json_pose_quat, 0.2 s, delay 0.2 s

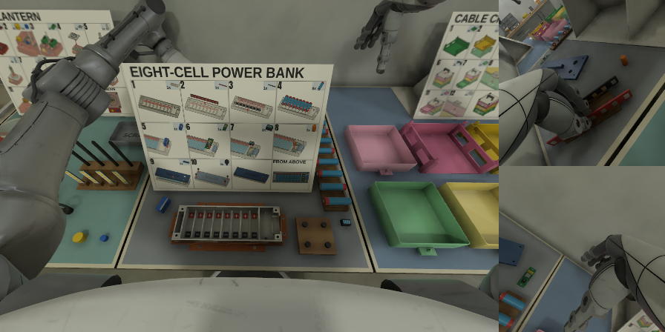R 630 -294 226, 0 0 -100, 100 0 0, 104, tips 9 -10 133, 25 112 135, 7 113 135, -11 113 131. L 740 228 26, 0 -2 -100, 37 93 -2, 0, tips 17 -44 134, 26 -58 135, 7 -58 135, -11 -45 63. Base. Camera 128 0 458, 57 1 -82, 1 -100 0
{"right": {"position": [0.630, -0.294, 0.226], "rotation": [0.001, -0.707, -0.707, 0.000], "gripper": 0.104, "thumb": [0.009, -0.010, 0.133], "index": [0.025, 0.112, 0.135], "middle": [0.007, 0.113, 0.135], "ring": [-0.011, 0.113, 0.131]}, "left": {"position": [0.740, 0.228, 0.026], "rotation": [0.000, -0.189, -0.982, 0.011], "gripper": 0.000, "thumb": [0.017, -0.044, 0.134], "index": [0.026, -0.058, 0.135], "middle": [0.007, -0.058, 0.135], "ring": [-0.011, -0.045, 0.063]}, "base": [0.000, 0.000, 0.000]}

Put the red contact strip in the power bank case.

{"left": {"position": [0.740, 0.228, 0.028], "thumb": [0.019, -0.058, 0.129], "index": [0.023, -0.050, 0.133], "middle": [0.007, -0.053, 0.132], "ring": [-0.011, -0.046, 0.060]}}
